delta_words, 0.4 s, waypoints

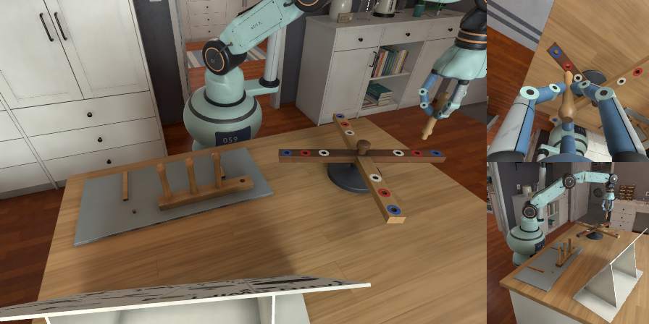R 464 308 575, 0 100 0, -94 0 -34, 9, tips 0 -12 145, 10 7 145, -12 6 145. Base. Camera 515, 0 63 78, 100 0 0

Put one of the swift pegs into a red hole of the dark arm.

R left 1 down 24 away 2 tipnear 2 tipright 2 open 6t500521487i475482480m530486477 B500500500
